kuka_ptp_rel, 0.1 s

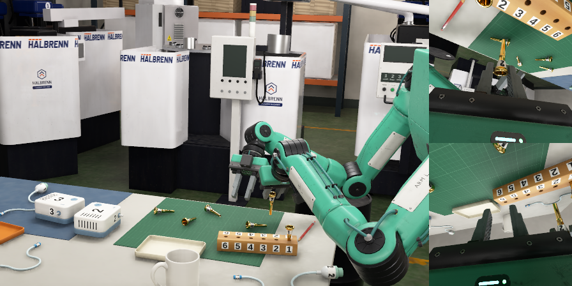R joints 25 13 -15 99 53 -91 -45, 613 -103 117, 19 64 -75, -96 29 0, 31. L joints 41 30 -56 115 58 -66 -5, 523 -13 156, 21 -65 -73, 94 33 -2, 23. Torso joints 751. Base. Camera 528 1440 647, 11 -97 -24, -99 -12 3

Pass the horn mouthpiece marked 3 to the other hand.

R: PTP_REL {A1 0.87, A2 -0.48, A3 1.23, A4 -2.64, A5 -1.54, A6 2.28, A7 1.40}
L: PTP_REL {A1 -1.07, A2 -0.06, A3 0.13, A4 1.94, A5 -4.70, A6 -1.61, A7 5.65}
L: GRIP(1.2)
